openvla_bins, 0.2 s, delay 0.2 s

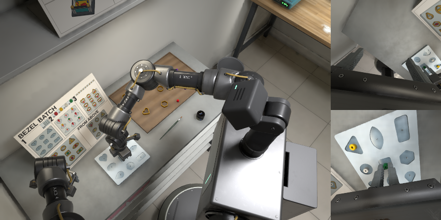R -204 216 1295, -4 52 86, 64 67 -37, 12. L -366 324 1045, -4 52 86, 27 -82 51, 110. Base. Camera 1267, 4 -52 -86

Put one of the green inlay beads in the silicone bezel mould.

128 128 130 128 128 128 22 128 128 128 128 128 128 255 128 128 128
